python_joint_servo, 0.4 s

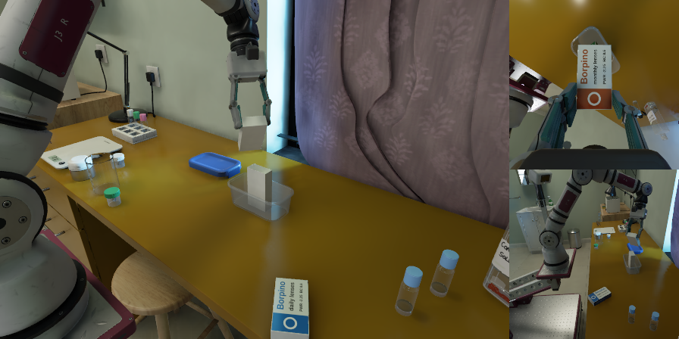R joints -4 30 4 84 -20 85 -40, 828 -23 222, -27 -36 -89, 80 -60 0, 54. Torso joints 286. Camera 303 -481 455, 67 58 -46, 65 -76 -1
arm.servo_j([-0.072, 0.530, 0.064, 1.470, -0.357, 1.488, -0.702])
arm.gripper.move(0.054)
torso.move(0.286)

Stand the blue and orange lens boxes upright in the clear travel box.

arm.servo_j([-0.221, 0.603, 0.076, 1.475, -0.541, 1.570, -0.716])
arm.gripper.move(0.049)
